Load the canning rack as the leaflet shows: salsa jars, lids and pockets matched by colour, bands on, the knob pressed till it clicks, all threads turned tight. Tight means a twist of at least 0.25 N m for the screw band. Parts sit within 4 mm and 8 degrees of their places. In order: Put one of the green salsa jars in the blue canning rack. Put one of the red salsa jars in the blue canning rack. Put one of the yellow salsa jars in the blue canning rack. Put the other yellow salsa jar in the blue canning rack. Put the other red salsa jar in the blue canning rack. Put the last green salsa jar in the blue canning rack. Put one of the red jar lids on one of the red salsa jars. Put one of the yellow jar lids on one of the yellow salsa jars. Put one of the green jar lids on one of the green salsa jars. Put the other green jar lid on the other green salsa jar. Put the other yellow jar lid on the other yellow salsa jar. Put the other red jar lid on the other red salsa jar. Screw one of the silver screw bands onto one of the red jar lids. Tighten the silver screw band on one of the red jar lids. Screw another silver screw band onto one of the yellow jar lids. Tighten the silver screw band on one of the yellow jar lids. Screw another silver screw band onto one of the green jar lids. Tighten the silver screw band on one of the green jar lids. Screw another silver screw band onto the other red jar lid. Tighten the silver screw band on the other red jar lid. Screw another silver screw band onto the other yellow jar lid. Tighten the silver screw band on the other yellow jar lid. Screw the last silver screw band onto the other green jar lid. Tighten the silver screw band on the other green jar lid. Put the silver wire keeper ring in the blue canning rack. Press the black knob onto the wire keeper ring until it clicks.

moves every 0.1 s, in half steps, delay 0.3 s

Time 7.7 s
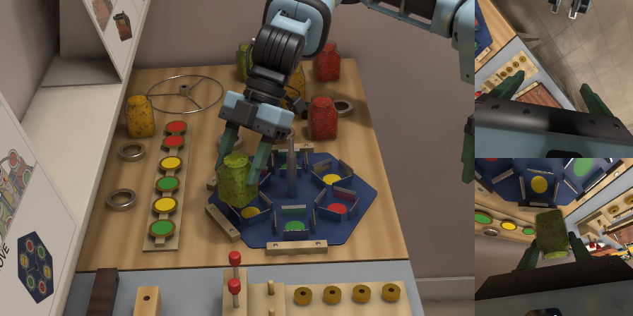C534 R490672482467581451583500444055e542622575 L573639419500600500567500426110e634599375

R550524497502458499500
R522516498500482500500
R508512502500494500500
hold
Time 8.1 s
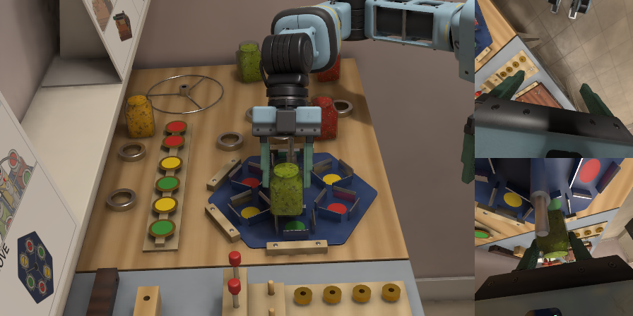C534 R509677480497581441600500495055e545645580 L573639419500600500567500426110e634598375

hold
hold
R501510494502500499500
R500522493504500500500
R500528496
